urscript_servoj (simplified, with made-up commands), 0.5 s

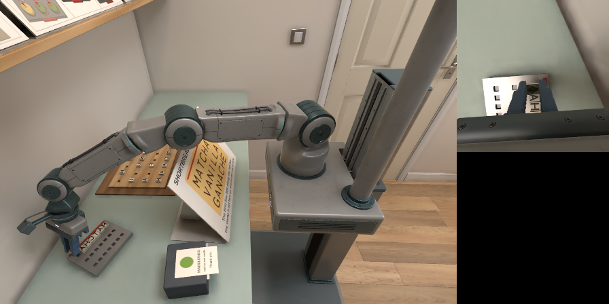R joints -18 75 4 38 12 56 123, 761 293 58, 11 28 -95, 93 -36 0, 19. Torso joints 615. Base. Camera 265 620 710, 6 -77 -64, -100 -5 -3
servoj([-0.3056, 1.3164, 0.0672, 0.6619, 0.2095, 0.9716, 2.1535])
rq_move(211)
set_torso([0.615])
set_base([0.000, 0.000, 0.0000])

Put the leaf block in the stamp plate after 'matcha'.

servoj([-0.3038, 1.3479, 0.0681, 0.6525, 0.2119, 0.9512, 2.1442])
rq_move(234)
set_base([0.000, 0.000, 0.0002])
